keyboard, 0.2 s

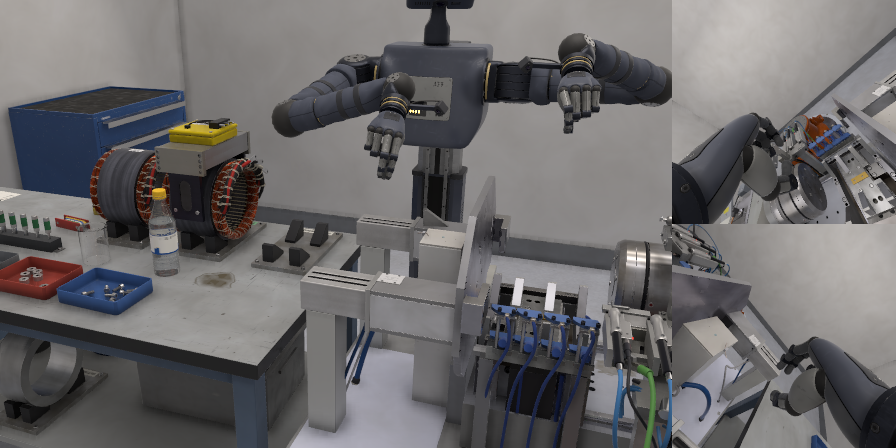R 103 367 1274, -23 93 -29, -9 -32 -94, 33, tips 15 23 124, 24 70 126, 6 71 126, -10 41 66, -21 39 59. L 451 268 1197, -2 92 -40, 34 39 86, 13, tips 18 -27 106, 17 -67 108, 6 -43 74, -10 -40 66, -22 -40 59. Camera 668, 0 36 93, 100 0 0

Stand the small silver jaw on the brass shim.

R> a38 r15 s20 k2 q1 l3 L> x1
